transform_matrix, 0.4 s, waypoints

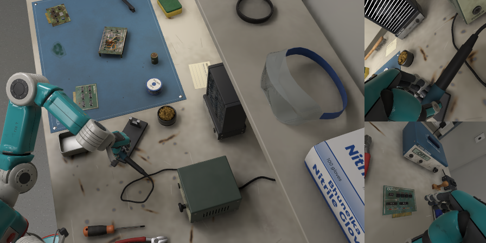R 347 27 113, 0 0 -100, 100 0 0, 63, tips 10 -8 81, 14 69 82, 3 70 83, -8 70 80, -19 69 68. L 242 349 85, -4 -18 -98, -31 -93 18, 13, tips 11 -19 82, 14 -42 83, 3 -41 82, -8 -39 80, -18 -37 72. Camera 618 11 1062, -24 45 -86, 88 48 0
right matrix: -0.002 1.000 -0.003 0.347 1.000 0.002 -0.002 0.027 -0.002 -0.003 -1.000 0.113; gripper: 0.063; thumb: 0.010 -0.008 0.081; index: 0.014 0.069 0.082; middle: 0.003 0.070 0.083; ring: -0.008 0.070 0.080; little: -0.019 0.069 0.068
left matrix: 0.948 -0.315 -0.040 0.242 -0.317 -0.932 -0.175 0.349 0.018 0.179 -0.984 0.085; gripper: 0.013; thumb: 0.011 -0.019 0.082; index: 0.014 -0.042 0.083; middle: 0.003 -0.041 0.082; ring: -0.008 -0.039 0.080; little: -0.018 -0.037 0.072

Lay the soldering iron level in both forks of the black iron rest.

right matrix: -0.002 1.000 -0.002 0.348 1.000 0.002 -0.001 0.027 -0.001 -0.002 -1.000 0.113
left matrix: 0.985 0.160 0.065 0.233 0.171 -0.962 -0.212 0.371 0.028 0.220 -0.975 0.086; gripper: 0.000; thumb: 0.011 -0.033 0.078; index: 0.013 -0.034 0.081; middle: 0.003 -0.038 0.082; ring: -0.008 -0.037 0.079
